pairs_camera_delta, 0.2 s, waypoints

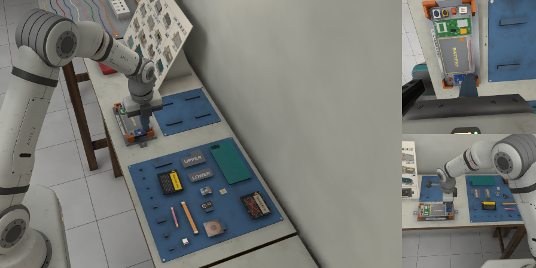R -179 -25 1327, -2 71 71, 93 -25 28, 0. Camera 965, 2 -70 -71

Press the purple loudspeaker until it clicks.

position x=+0 y=+4 z=+4 rotation rx=+0.1 ry=+0.0 rz=+0.1
